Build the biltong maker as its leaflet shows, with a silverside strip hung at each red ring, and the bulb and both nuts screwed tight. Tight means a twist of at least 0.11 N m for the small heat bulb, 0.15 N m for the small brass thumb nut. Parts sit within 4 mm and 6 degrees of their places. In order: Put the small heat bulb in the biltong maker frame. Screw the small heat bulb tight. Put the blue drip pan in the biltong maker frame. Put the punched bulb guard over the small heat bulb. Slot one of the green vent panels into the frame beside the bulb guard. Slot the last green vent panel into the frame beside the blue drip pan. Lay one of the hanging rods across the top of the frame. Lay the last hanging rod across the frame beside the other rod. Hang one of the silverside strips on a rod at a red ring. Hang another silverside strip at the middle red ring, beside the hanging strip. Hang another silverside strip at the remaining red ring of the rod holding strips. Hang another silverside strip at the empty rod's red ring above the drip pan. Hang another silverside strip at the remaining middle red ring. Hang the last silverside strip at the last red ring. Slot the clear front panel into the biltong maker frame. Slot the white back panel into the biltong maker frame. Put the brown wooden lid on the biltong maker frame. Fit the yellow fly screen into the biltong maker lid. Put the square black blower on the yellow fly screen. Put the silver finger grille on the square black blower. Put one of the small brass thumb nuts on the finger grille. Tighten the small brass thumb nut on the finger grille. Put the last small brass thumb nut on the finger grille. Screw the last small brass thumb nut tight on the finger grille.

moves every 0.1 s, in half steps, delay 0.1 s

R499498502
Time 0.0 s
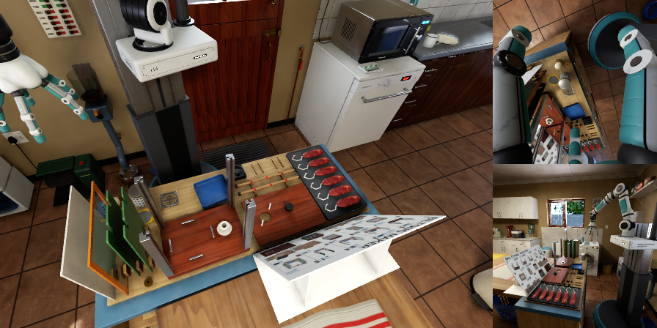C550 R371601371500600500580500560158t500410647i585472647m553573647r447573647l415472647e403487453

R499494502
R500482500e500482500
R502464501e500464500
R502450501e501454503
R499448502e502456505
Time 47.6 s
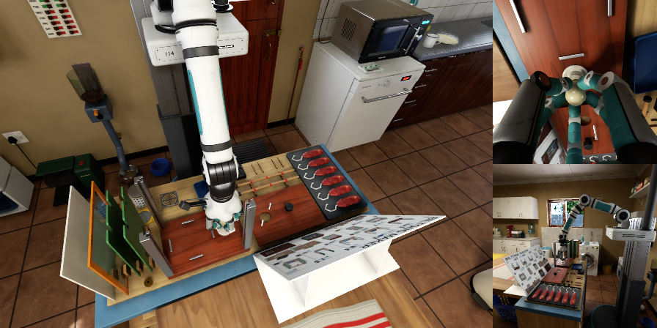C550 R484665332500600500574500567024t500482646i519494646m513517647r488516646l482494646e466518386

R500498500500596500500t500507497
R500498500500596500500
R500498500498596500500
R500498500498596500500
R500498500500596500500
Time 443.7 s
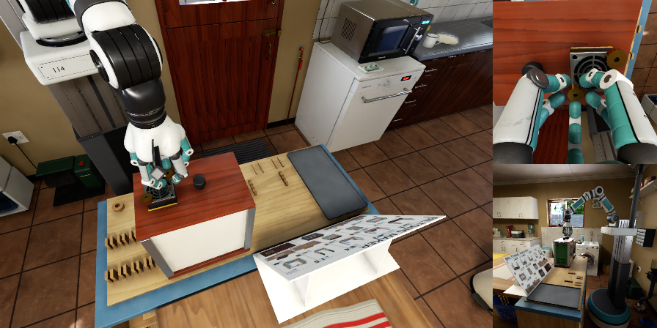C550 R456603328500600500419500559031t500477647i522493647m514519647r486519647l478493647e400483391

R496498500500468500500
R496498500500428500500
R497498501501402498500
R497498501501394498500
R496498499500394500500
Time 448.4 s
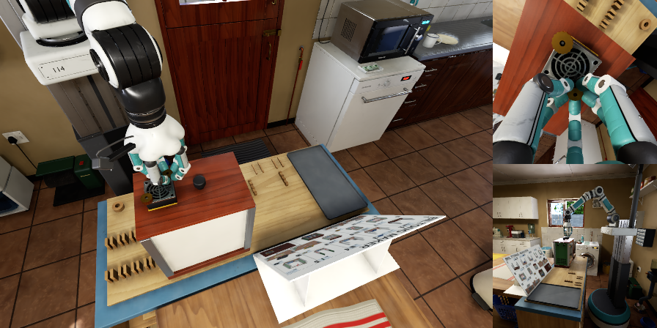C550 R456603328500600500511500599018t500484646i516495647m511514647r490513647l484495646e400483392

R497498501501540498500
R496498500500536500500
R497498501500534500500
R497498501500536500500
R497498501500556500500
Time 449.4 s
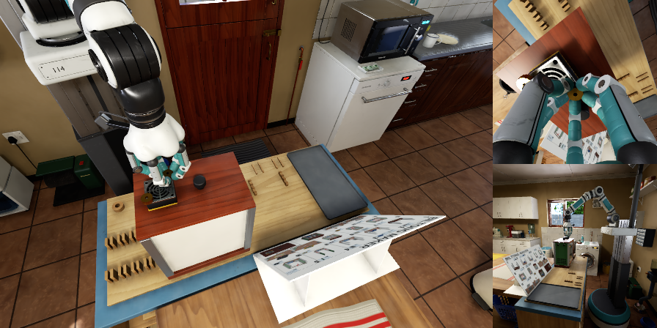C550 R456603328500600500596500529018t500484647i516495647m511514647r490513647l484495646e400483392

R497498501500606500500
R497498501500606500500
R497498501500606500500
R496498499500606500500
R496498499500606500500m493492495l508503495
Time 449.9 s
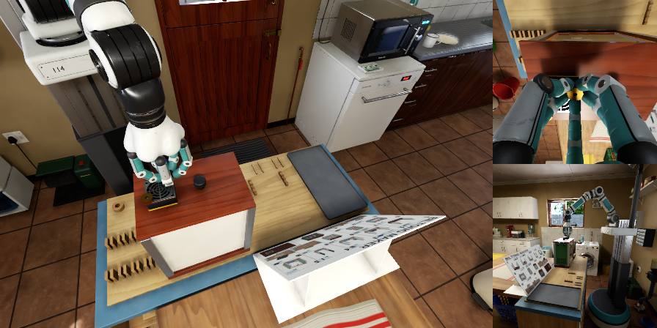C550 R456603328500600500577500437018t500484647i516495647m511514647r490513647l484495646e400483391

R498498499500606500500
R497498501500606500500
R496498500500606500500
R496498500500606500500
R496498500500606500500
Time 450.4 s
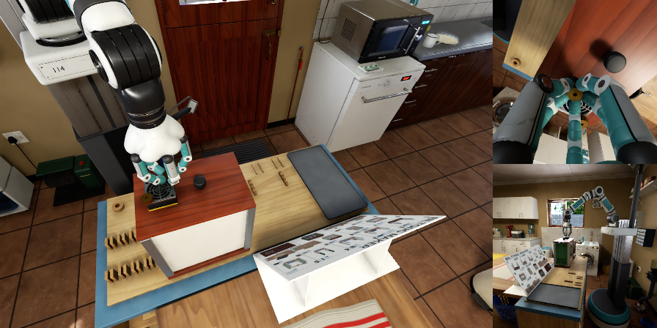C550 R456603328500600501491501400018t500484647i516495647m510514647r490513647l484495646e400483391

R496498500498608499500
R496498500499608502500
R496498500500606500500
R496498499500606500500
R496498500500606500500
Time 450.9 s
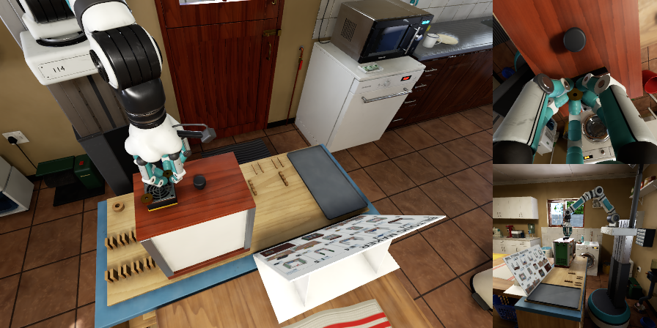C550 R456603328500600500412500453018t500484647i516495647m510514647r490513647l484495646e400483391

R497498501500606500500
R497498501500606500500
R497498501500604500500
R496498500500574500500
R496498500500534500500
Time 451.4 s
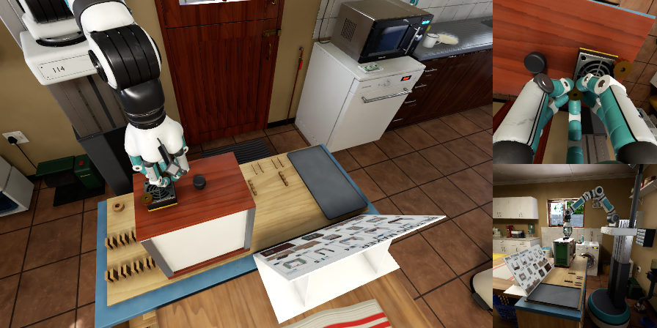C550 R456603328500600500411500546018t500484647i516495647m510514647r490513647l484495646e400483391

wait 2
Ri490504495m495493496r506492495l507503497
Rt500503499i496502498m498497499r503496498l503502499
Rt500499500i500499500m500501500r500501500l500500499
Rl500500499
R497498501i501500500m500501500r500501500l499500500
Rt500499500m501501500r499501500l499500500
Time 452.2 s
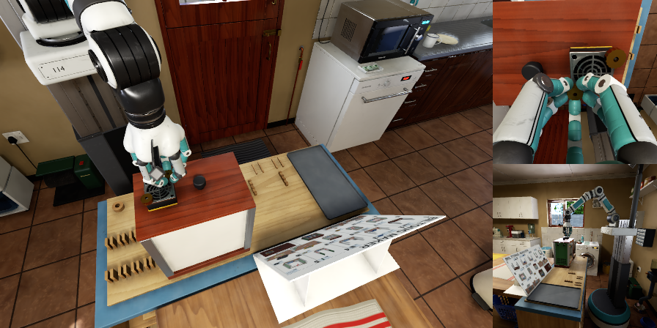C550 R456603328500600500419500559021t500482647i517494648m511516647r489515648l483494646e400483391

Rt500498500i502500500m501501500l498499500
Rt500494500i506498499m503504499r497504499l495498500
Rt500495499i505498499
Rm501502499l497500500
R496498500500498500500i501500500
R496498500500468500500
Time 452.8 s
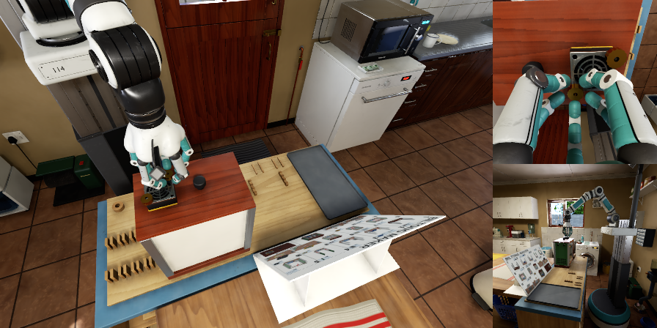C550 R457603328500600500419500559031t500477646i522493647m514519646r486518647l478493646e400483391

R496498500500428500500
R497498501500402500500t500501500
R497498501500394500500m500500501
R496498500501394498500
R496498500501394498500
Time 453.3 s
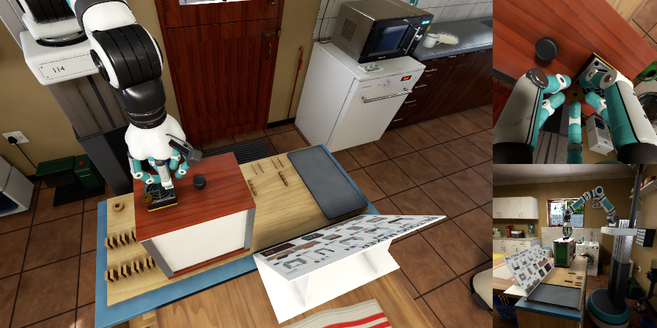C550 R456603328499600500401500489031t500477646i522493647m514519647r486519647l478493646e400483391

R496498500500394500500
R497498501500394500500
R497498501501394498500
R496498500501394498500
R496498500500394500500
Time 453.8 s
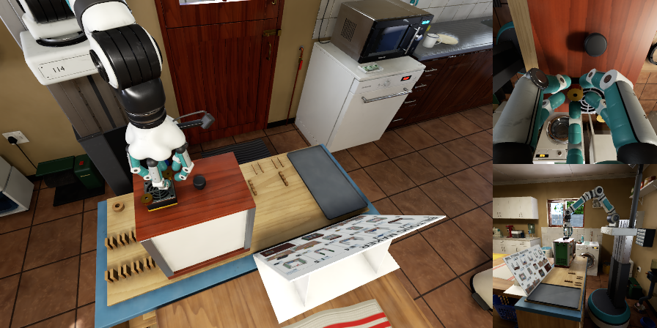C550 R456603328500600500454500411030t500477646i522493647m514519647r486519647l478493646e400483391

R496498500500394500500
R497498501500394500500
R497498501500394500500
R497498501501394498500
R496498500501394498500
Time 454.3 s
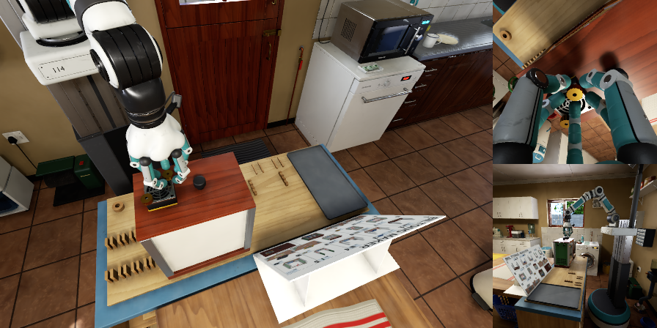C550 R456603328500600500548500412030t500477646i522493647m514519647r486519647l478493646e400483392

R496498500500396500500
R496498500500396500500
R497498501500394500500
R498498499500394500500
R497498501500394500500
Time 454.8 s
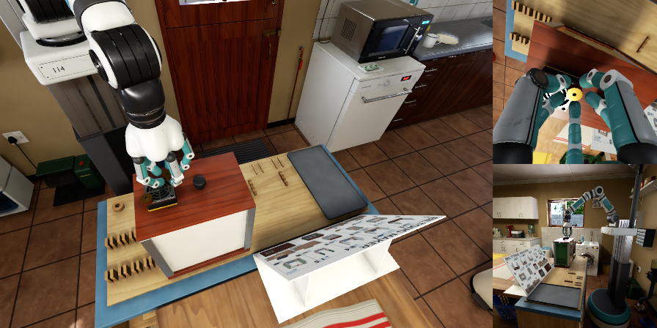C550 R456603328500600500600500490030t500477646i522493647m514519647r486519647l478493646e400483391

R496498500500394500500
R496498500501394498500
R496498500501394498500
R496498500500394500500
R497498501498394499500
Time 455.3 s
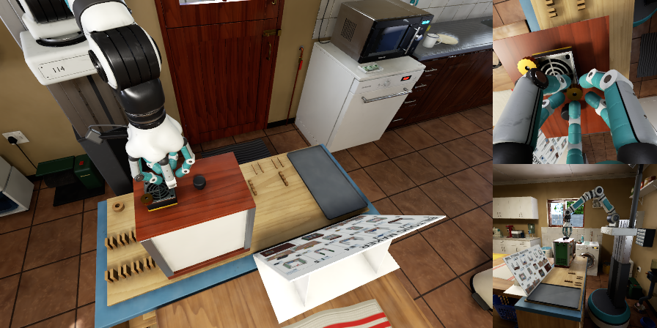C550 R456603328500600501564500577030t500477646i522493647m514519647r486519647l478493646e400483391

R497498501501394498500
R496498500500396500500
R496498500500426500500
R497498501500466500500
hold
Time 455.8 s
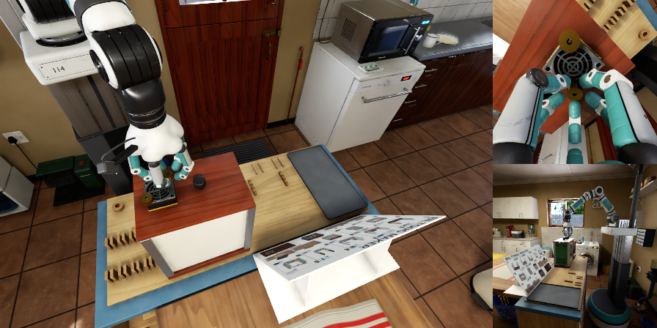C550 R456603328500600500487500599030t500477646i522493647m514519647r486519647l478493646e400483391

hold
Ri499500500m499499500
Rt500503501i496501500m497496500r503497500l503501501
Rt500504501i495501500m497495500r503496500l504501501
Rt500505500i495501500m497495499r503496500l505501500
Rt500506500i495502500m496495500r503496500l506502500
Rt500506500i495502500m499499500r503496500l506502500
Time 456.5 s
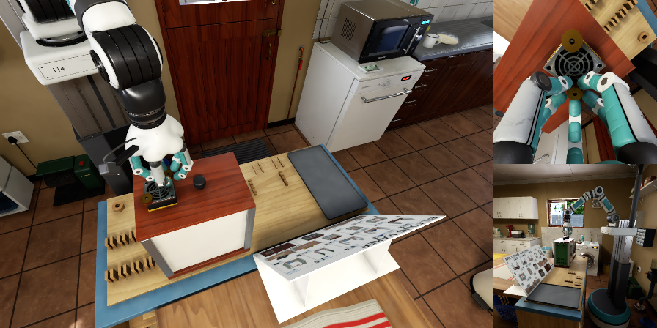C550 R456603328499600500486500599022t500481647i518494647m511515647r489516647l481494647e400483391

Rt500500499i499500499r503495499l501500499
Rt500504498i496501498m497495497r502497498l505501498
Rt500507496i491503495m493490495r504494496l509503495
Rt500510496i488504494m492489494r505492495l511504494
R496498500501502498500
R496498500500532500500t500508496
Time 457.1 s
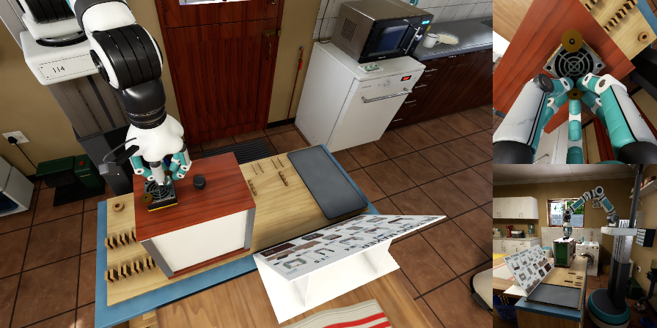C550 R456603328499600500486500599018t500483647i516495647m510514648r491513647l484495647e400483391

R496498500500572500500i490503495r506492495
R497498501500598500500
R497498501500606500500
R497498501500606500500
R496498500500606500500
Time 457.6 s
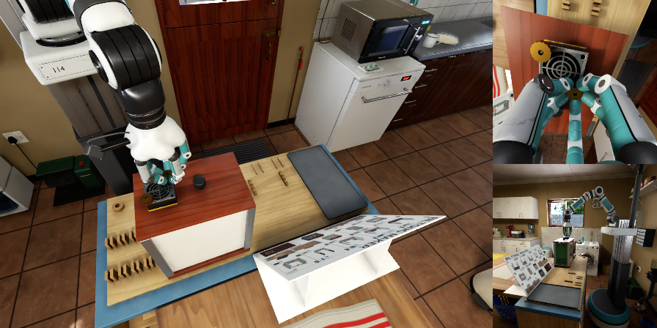C550 R456603328500600501548500588017t500483647i516495647m510514648r491513647l484495647e400483391

R496496500500606500500
R497496501500606500500
R497498501500606500500
R497498501500606500500
R496496500500606500500
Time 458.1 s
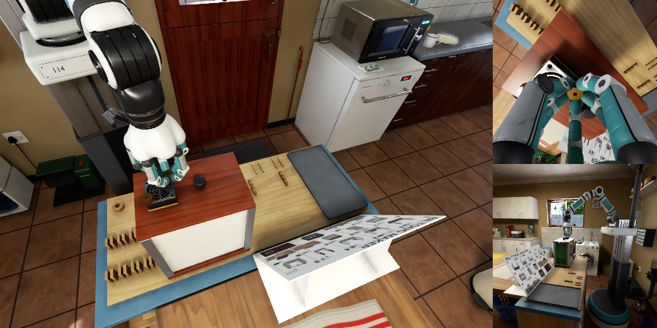C550 R456603328500600501600500509017t500483647i516495647m510514648r491513647l484495647e400483391

R496496500500606500500
R497498501500606500500
R497496501500606500500
R497496501500606500500
R496498500500606500500
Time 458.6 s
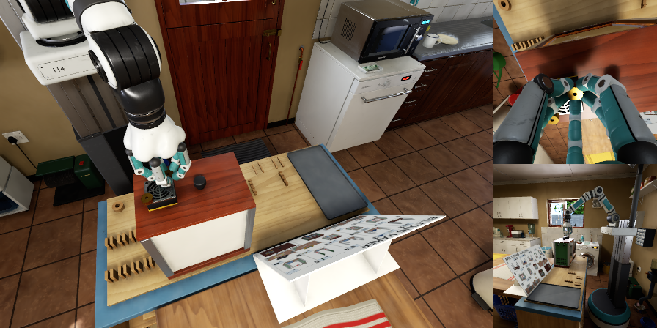C550 R456603328500600500563500423017t500483647i516495647m510514648r491513647l484495647e400483391

R496496500500606500500
R496496500500606500500m494489494r504492495l510503495
R496496500500606500500
R497496501500606500500
R497496501500606500500
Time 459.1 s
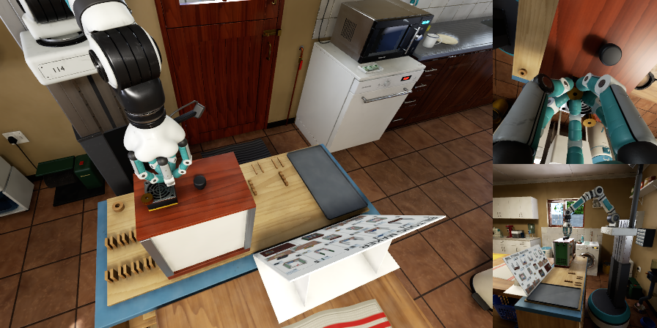C550 R456603328500600500471500404017t500483647i516495647m510514648r491513647l484495647e400483392

R497496501500606500500
R496496500500606500500
R496496499500606500500
R496496499500606500500
R497498501500606500500
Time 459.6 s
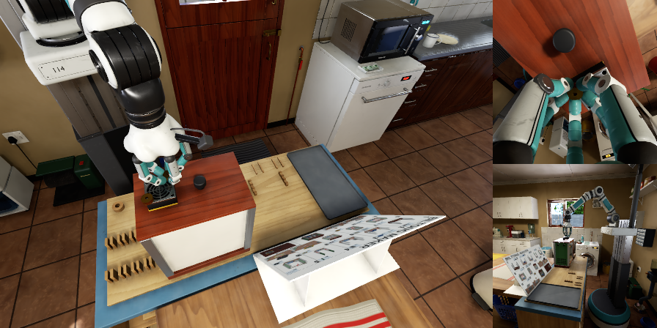C550 R456603328500600500405500470017t500483647i516495647m510514648r491513647l484495647e400483391

R497498501500606500500
R497496501500606500500
R496496500500576500500
R496496500500534500500
hold
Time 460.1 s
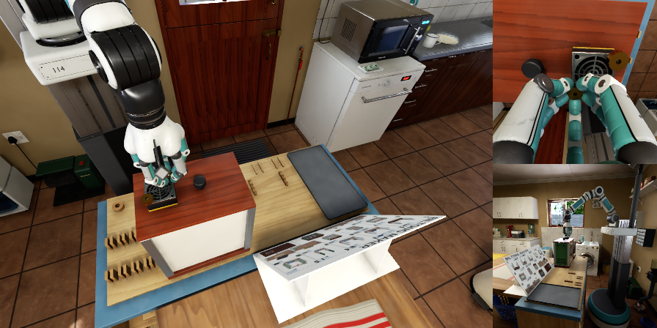C550 R456603328500600500417500556017t500483647i516495647m510514648r491513646l484495647e400483391

hold
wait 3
R497494501
hold
Ri490504494m492490493l510503495
hold
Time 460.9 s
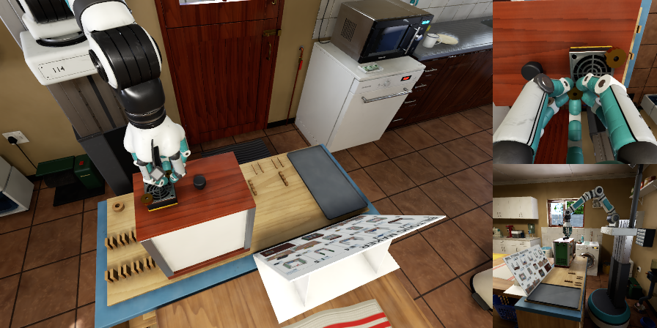C550 R456603328500600500419500559017t500483647i516495647m510514648r491513646l484495647e400483391

hold
Rt500506497i493502497m496493496r503495497l507502497
Rt500501499i498500499m499498499r501499499l502501499
Rt500499500i501500500m501500500r500501500l499500500
hold
Rt500499500i501500500m500500499r499500500
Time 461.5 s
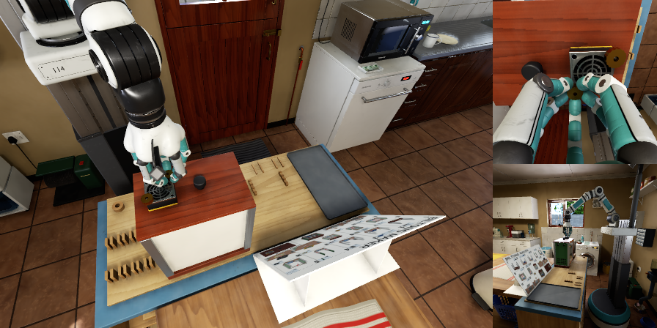C550 R456603328500600501419500559020t500482647i517495647m510515648r490514647l483494648e400483391

Rm500501500r499501500l499500500
Rt500496499i503499499m502503499r498503499l496499499
Rt500495499i505498499m504505499r497504499l495498499
Ri504498499m503503499
Rt500499500i502499500m501501500l498499500
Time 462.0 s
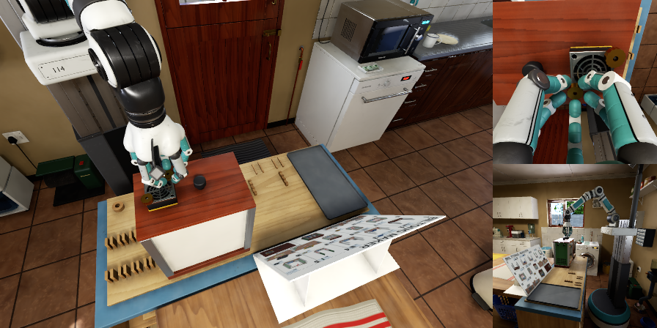C550 R457602328500600500419500559029t500477647i521493646m513519647r488517646l479493647e400483392

R496498500500486500500
R496498500500448500500r500500501
R496498500500412500500
R497498501500396500500
R497498501501394498500
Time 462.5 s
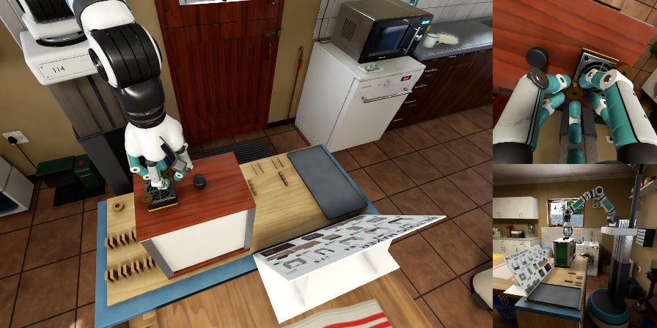C550 R456602328500600500402500518030t500477647i522493646m514519647r487519647l478493647e400483391

R496498500501394498500
R496498500500394500500
R496498500500394500500
R497498501501394498500
R497498501501394498500
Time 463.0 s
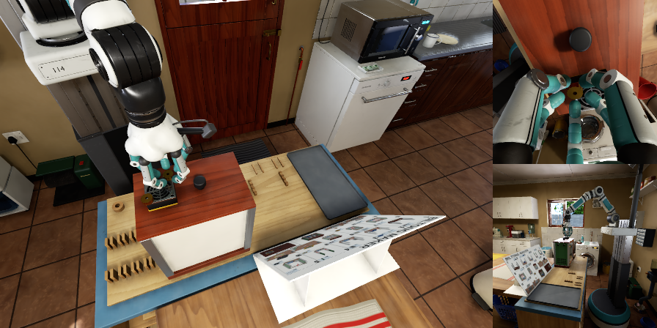C550 R456603328500600500430500428030t500477647i522493646m514519647r487519647l478493647e400483392

R496498500500396500500
R496498500500396500500
R497498501500394500500
R497498501501394498500
R496498500501394498500
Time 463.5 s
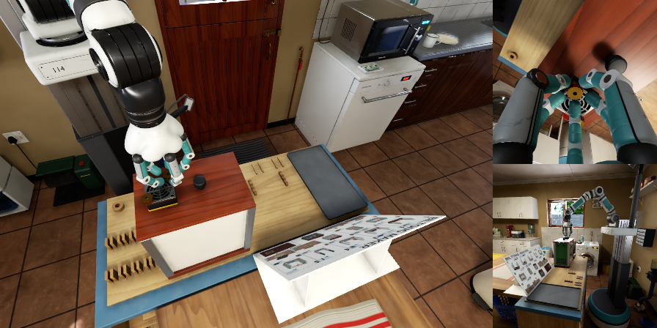C550 R456603328500600500520500402030t500477647i522493646m514519647r487519647l478493647e400483392

R496498500500394500500
R496498500500394500500
R497498501500394500500
R497498501500394500500
R497498501500394500500
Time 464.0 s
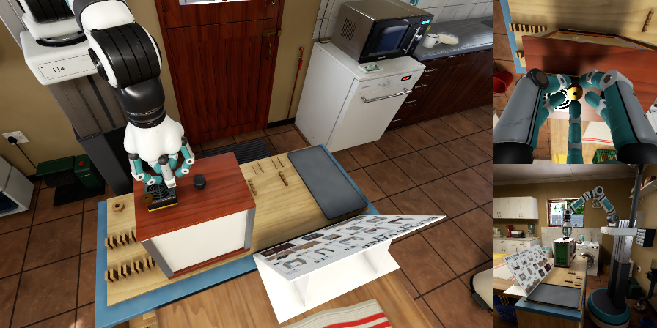C550 R456603328500600500592500462030t500477647i522493646m514519647r487519647l478493647e400483392

R496498500501394498500
R496498500501394498500
R496498500500394500500
R497498501500394500500
R497498501500394500500
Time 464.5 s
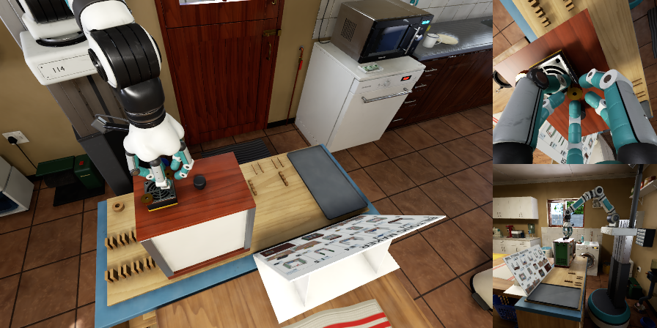C550 R456603328500600501583500556030t500477647i522493646m514519647r487519647l478493647e400483392

R496498500498394499500
R496498500501394498500
R497498501501394498500
R498498499500408500500
R496498500500446500500
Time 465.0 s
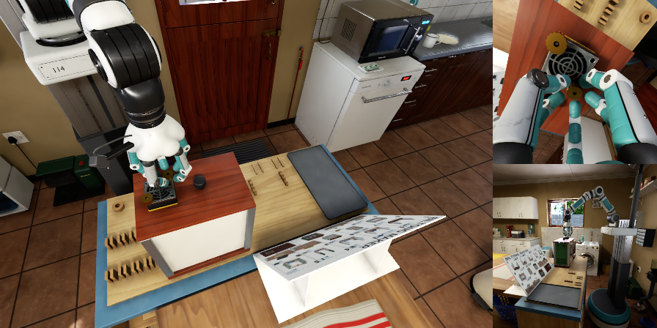C550 R456603328500600500501500600030t500477647i522493646m514519647r487519647l478493647e400483391

R496498500
hold
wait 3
R497500501
hold
hold
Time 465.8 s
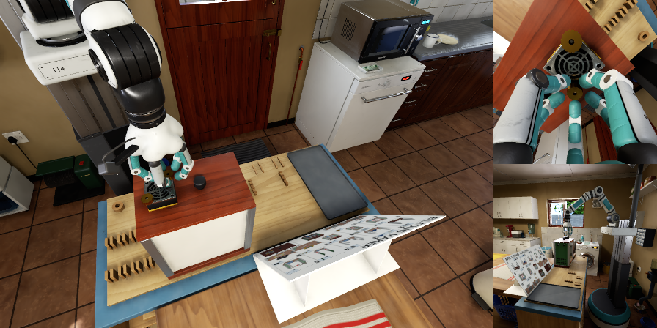C550 R456603328500600501487499599030t500477647i522493646m514519647r487519647l478493647e400483391

Rt500501500m499499500r501499500l501500500
Rt500504500i496501500m497496500r503496500l504502500
Rt500505500m497495500r503495500l505502500
Rt500505500i495502500m497495500r503495500l505502500
Rt500505500i495502500m496495500r504495500l505502500
Rt500500499i495502500m499499499r504495499l505502500
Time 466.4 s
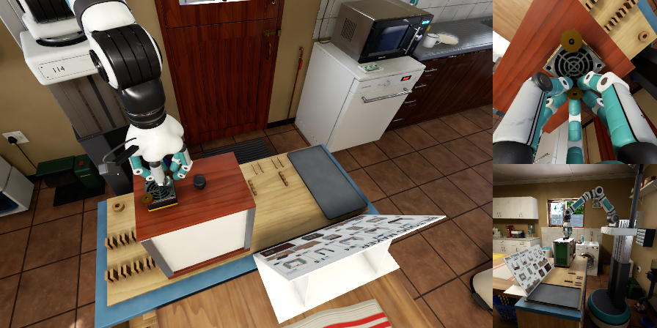C550 R456603328500600501487499599020t500482647i518494647m511515648r490514647l483494647e400483391

Rt500502499i499500499m498497498r502497498l502501499
Rt500506497i494502496m495493495r504494495l506502496
Rt500509496i490503494m492490494r506491494l510503494
R496498500498530499500
R496498500498574499500
R496498500500600500500m494490495
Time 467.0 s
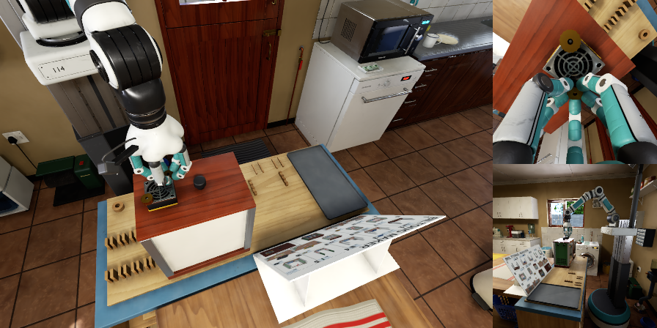C550 R457603328500600500495500600018t500483647i516495646m510514647r491513647l484495647e400483392

R496498500500606500500i492503496
R496498500500606500500
R496496500500606500500
R496498500500606500500
R497498501500606500500
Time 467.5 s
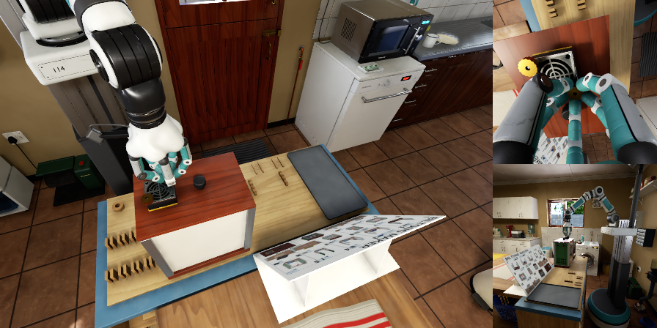C550 R456603328500600500578500562017t500483647i516495646m510514647r491513647l484495647e400483392

R497498501500606500500
R497498501500606500500
R497496501500606500500
R497496501500606500500
R497498501500606500500
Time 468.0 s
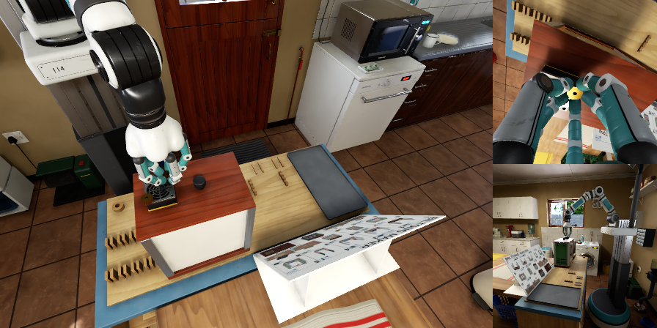C550 R456603328500600500595500470017t500483647i516495646m510514647r491513647l484495647e400483391

R496498500500606500500
R496496500500606500500
R497496501500606500500
R497498501500606500500
R497498501498606499500
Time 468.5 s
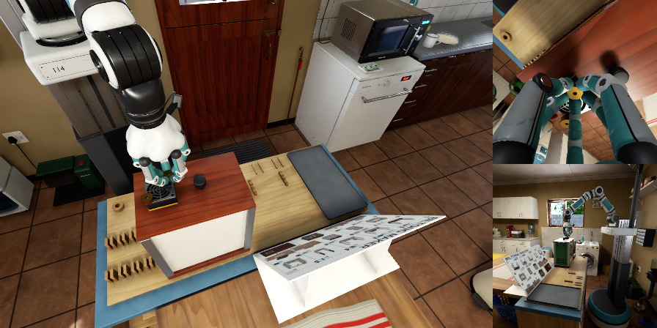C550 R456603328500600501529501404017t500483647i516495646m510513647r491513647l484495647e400483391

R496496500498606499500
R496496499500606500500
R498498499500606500500
R498496499500606500500
R497496501500606500500
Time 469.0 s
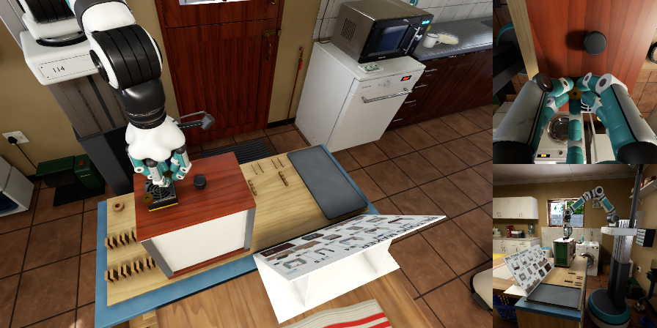C550 R456603328500600500437500423017t500483647i516495646m510513648r491513647l484495647e400483391

R496498500500606500500
R496498500500606500500
R496496500500606500500
R496496500500606500500
R496496500498604499500
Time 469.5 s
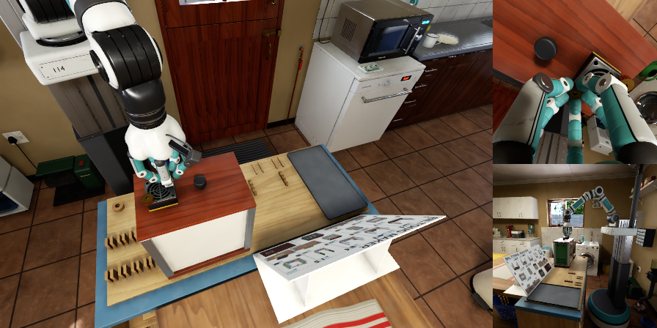C550 R457603328500600501400500509017t500483647i516495646m510514648r491513647l484495647e400483391

R497496501498574499500
R497496501500534500500
hold
Ri491504495m493490494r504491495l508504495
hold
